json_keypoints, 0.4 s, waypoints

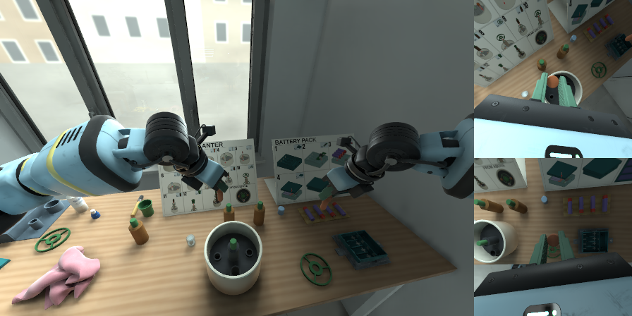R 529 -261 238, 36 12 -92, 33 -95 0, 22. L 526 48 275, 40 -35 -85, -64 -77 1, 22. Base. Camera 190 0 566, 86 0 -52, 0 -100 0
{"right": {"points": [485.7, -276.0, 349.2, 522.1, -241.5, 238.2, 535.8, -281.4, 238.3]}, "left": {"points": [478.0, 89.5, 376.6, 512.9, 31.8, 275.1, 539.8, 64.3, 274.6]}, "base": [0.0, 0.0, 0.000]}

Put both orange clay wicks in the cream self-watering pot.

{"right": {"points": [485.6, -275.8, 349.0, 525.6, -251.8, 238.0, 532.1, -270.7, 238.0]}, "left": {"points": [431.4, 54.8, 308.8, 447.4, -8.5, 207.6, 466.1, -0.1, 207.4]}}
